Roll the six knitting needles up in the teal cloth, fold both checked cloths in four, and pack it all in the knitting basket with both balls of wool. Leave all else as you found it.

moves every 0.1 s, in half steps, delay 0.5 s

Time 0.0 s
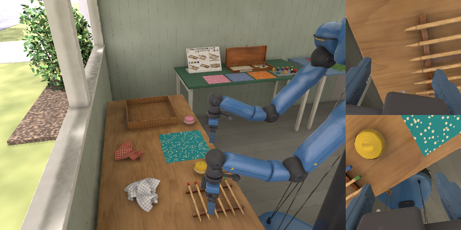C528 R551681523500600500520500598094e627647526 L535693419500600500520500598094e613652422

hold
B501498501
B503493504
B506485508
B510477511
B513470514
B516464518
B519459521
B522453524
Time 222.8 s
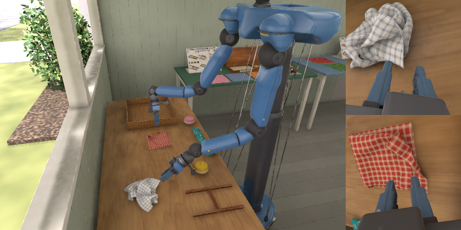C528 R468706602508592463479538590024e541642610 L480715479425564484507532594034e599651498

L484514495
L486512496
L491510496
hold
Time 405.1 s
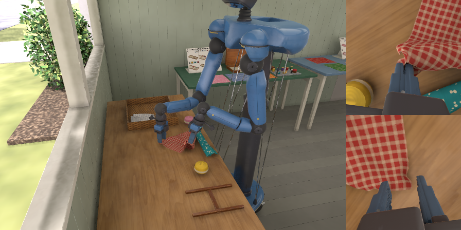C528 R477718571500600500449500414041e541663618 L522703542470595493543520588002e615669531

R501524498
R501526498
R501524498
R500518500
R500512500
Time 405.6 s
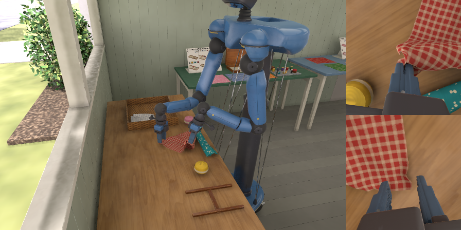C528 R477719571500600500449500414041e541663618 L522703542470595493543520588002e615669531

R500508500
R500504500
hold
R502502501500500500497
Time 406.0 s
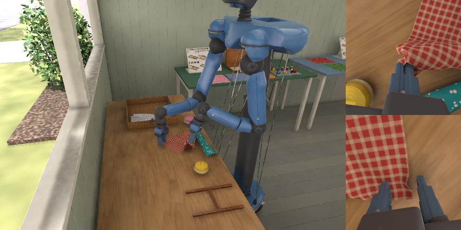C528 R477725570500600500449500414041e541663618 L522703542470595493543520588002e615669531

hold
hold
hold
hold
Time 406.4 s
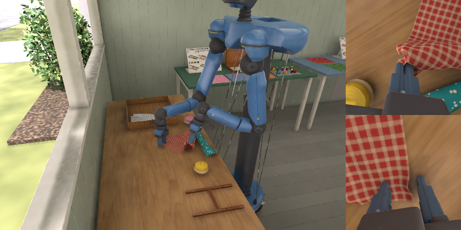C528 R477727570500600500449500414041e541663618 L522703542470595493543520588002e615669531

hold
R502502501500500500497
R502502504
R502502504498500499497
R504502505
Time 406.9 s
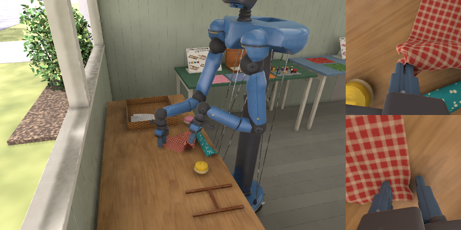C528 R477727570500600500449500414038e541663618 L522703542470595493543520588002e615669531

R505504508500500500497
R505504508
R506502506500500500497
R506502506
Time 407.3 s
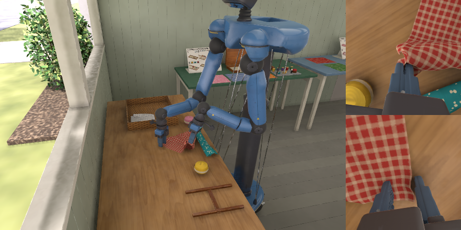C528 R477727571500600500449500414032e542663618 L522703542470595493543520588002e615669531

R503502507500500500497
hold
R502502504500500500497
hold
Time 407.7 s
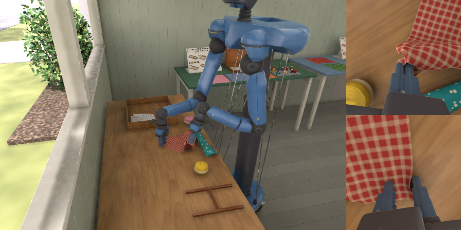C528 R478727572500600500449500414025e542664619 L522703542470595493543520588002e615669531

R502502501500500500497
hold
R502502501500500500497
hold
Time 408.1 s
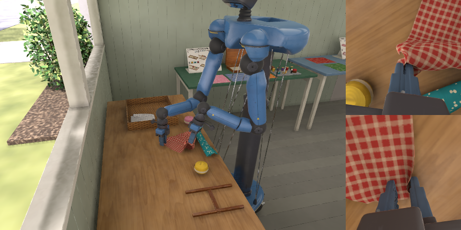C528 R479727573500600500449500414019e543664620 L522703542470595493543520588002e615669531

hold
R500502500498500499497
hold
R502504501500500500497
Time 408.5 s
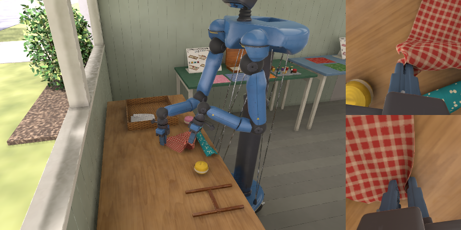C528 R479727573500600500449500414014e544664620 L522703542470595493543520588002e615669531

hold
R502504501501500498497
hold
hold
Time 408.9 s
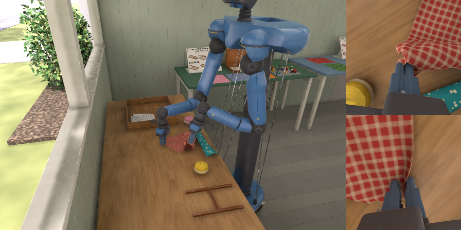C528 R479726573500600499449499414011e544665620 L522703542470595493543520588002e615669531

hold
hold
R500482504495502504500 L493494500498502503500
R495460508491502511500 L488488500494506506500
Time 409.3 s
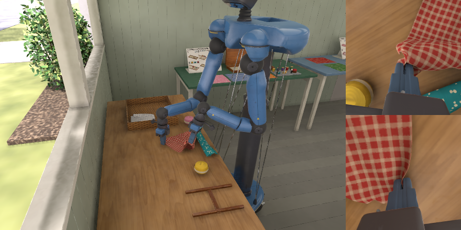C528 R479727573500600500449500414002e543664620 L522703542470595493543520588002e615669531

R492444509489504514500 L487482499491508506500
R491438511486506515500 L484478499490510508500
R487442513486506515500 L485478497488508507500
R486450515487506513500 L485478497485506505500
R482452517485506512500 L483476496485506505500
R478454519485506512500 L483474496485506505500
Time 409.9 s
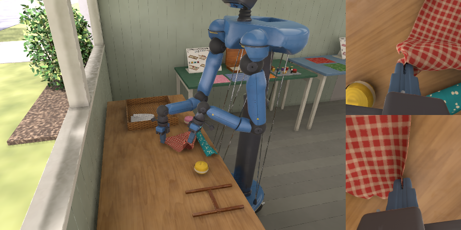C528 R478722574496600496448495415002e546666622 L521702542468594492545523586002e614669531

R477454521485506512500 L483472496484506506500
R479454522485506512500 L483472496484506506500
R478454524484506514500 L485470497484506506500
R478456524484506514500 L485468497484504506500
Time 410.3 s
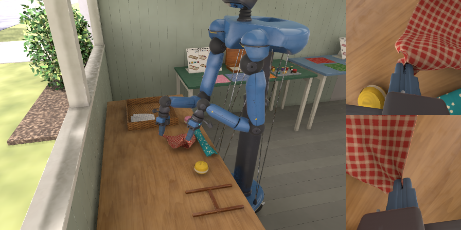C528 R476710576485598486446480418002e550668627 L517697541463592485549533581002e612670530

R478456524487508513500 L487466499482506505500
R480454523487508513500 L488466500483506504500
R483454522484506514500 L491466499485506505500
R486454522484506514500 L493466500485506505500
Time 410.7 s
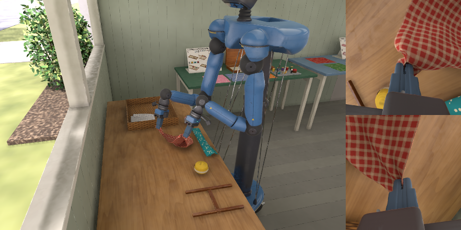C528 R471699581475594476444466424002e553669630 L513691541458588476551544574002e608670531

R491450521485506512500 L498462503484504506500
R494446520484504514500 L502456504485502509500
R495444523481504514500 L506452506483500508500
R498442522482506512500 L507450507483500508500
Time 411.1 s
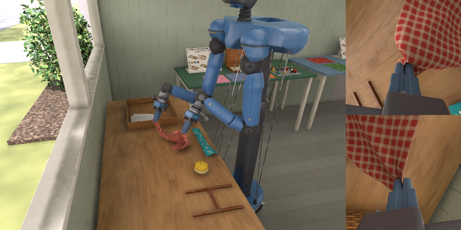C528 R466689586464588467445452432002e555669633 L510684540453582467552555565002e604671531

R498440522482506512500 L509448508482500510500
R499442521482504512500 L509448508483502508500
R500446519485504512500 L509452508486502507500
R499452516486504510500 L510458507486500507500
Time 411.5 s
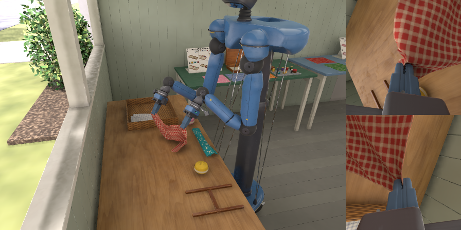C528 R464678591455579458448439441002e557670636 L510675541448575460551565556002e601671532

R500464512487502509500 L508468505490500505500
R501474510491502506500 L507476504493500503500
R501486506 L503488502496500502500
hold
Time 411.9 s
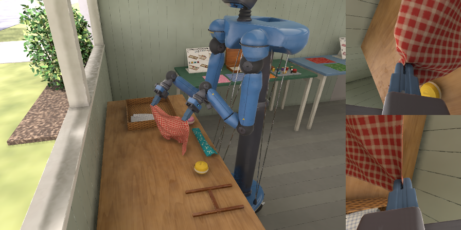C528 R463665596446568450452426452002e559670638 L512663543443566451547575547002e597671533

hold
hold
hold
hold
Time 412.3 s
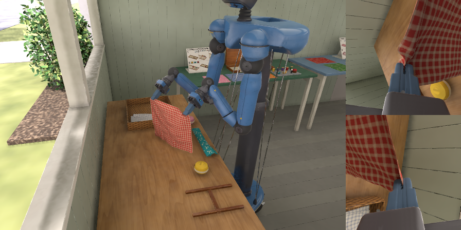C528 R463656599441559446456419460002e560671639 L514656544441560446544580540002e595671535

hold
hold
hold
hold
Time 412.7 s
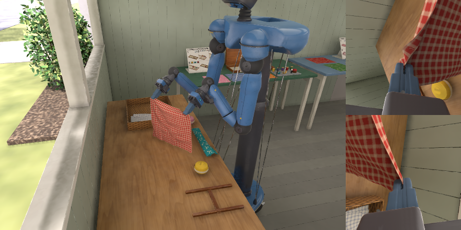C528 R463656599440559446456419460002e560671639 L514656544440559446543581540002e595671535

L500498500
hold
hold
hold
